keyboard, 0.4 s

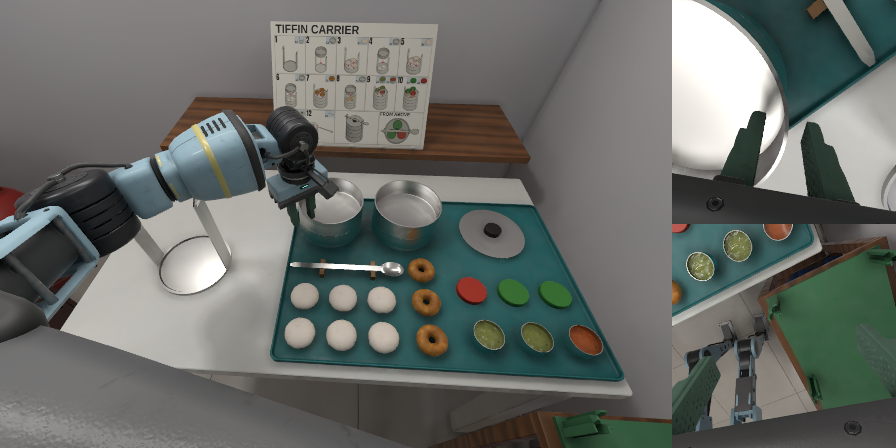R 401 254 84, 1 100 0, 96 -1 -27, 110. L -74 489 440, 0 100 0, -82 0 -57, 30. Base. Head 16 49. Camera 572, 0 76 65, 100 0 0

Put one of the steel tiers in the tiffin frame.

L> x27
